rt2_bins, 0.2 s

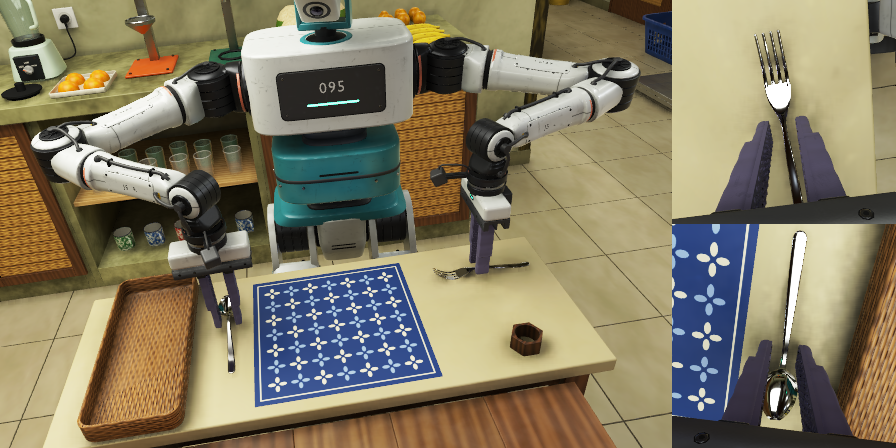R 404 -232 26, 0 0 -100, 10 -99 0, 24. L 324 249 26, 0 0 -100, -100 -5 0, 24. Base. Camera 1141 -35 694, -83 2 -55, 7 99 -8

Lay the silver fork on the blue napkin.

0 128 128 119 128 128 128 206 128 128 119 128 128 128 207 128 128 128
